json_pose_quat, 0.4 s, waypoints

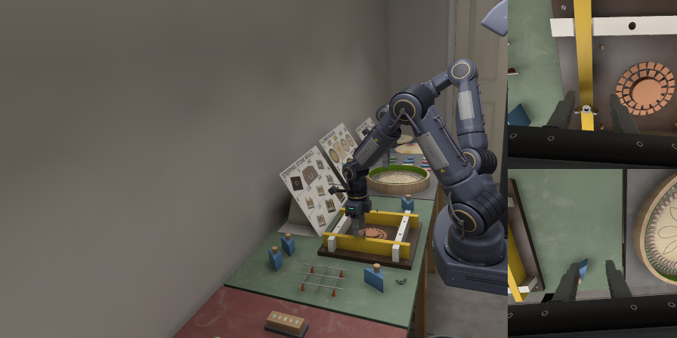R 392 -330 1017, 0 0 -100, -1 -100 0, 36. L 411 105 916, -1 0 -100, -12 -99 0, 46. Base. Camera 100 1275 1564, 49 -82 -30, -87 -48 -13
{"right": {"position": [0.392, -0.330, 1.017], "rotation": [0.000, 1.000, -0.003, 0.000], "gripper": 0.036}, "left": {"position": [0.411, 0.105, 0.916], "rotation": [0.000, 0.998, -0.059, -0.003], "gripper": 0.046}, "base": [0.000, 0.000, 0.000]}

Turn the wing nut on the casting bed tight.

{"left": {"position": [0.395, 0.072, 0.917], "rotation": [0.000, 0.998, -0.059, -0.001]}}
